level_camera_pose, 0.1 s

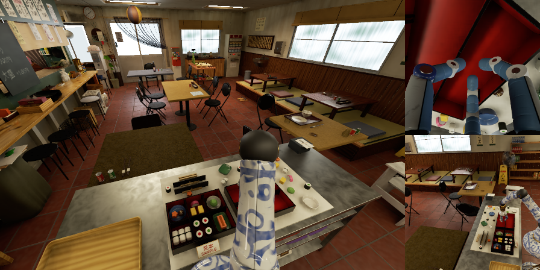R 245 703 528, 3 100 -4, -31 5 95, 23, tips 0 -20 146, 17 10 146, -17 10 147. Base. Camera 1598, 0 55 84, 100 0 0
R561676382503600496469505595023t500500500i500500500m500500500 B500500500

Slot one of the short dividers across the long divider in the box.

R546676384502600497469504595026t500499500i501501500m499501500
